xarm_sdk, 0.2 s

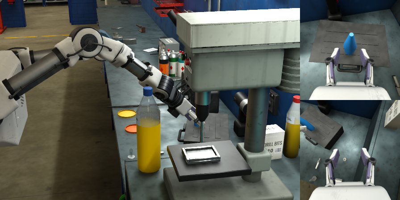R 782 -49 268, 63 23 -74, 34 -94 0, 62. L 858 285 153, 70 -20 -69, -26 -97 1, 58. Camera 415 -1383 909, 13 92 -37, 99 -15 -2
right.set_servo_cartesian([782.3, -48.7, 268.4, -179.8, -41.9, 19.8])
right.set_gripper_position(553)
left.set_servo_cartesian([858.4, 284.7, 152.5, 179.2, -46.7, -14.6])
left.set_gripper_position(516)

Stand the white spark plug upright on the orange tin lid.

right.set_servo_cartesian([781.8, -48.8, 268.6, -179.8, -41.9, 19.8])
left.set_servo_cartesian([818.7, 289.3, 180.7, 178.7, -45.9, -13.5])
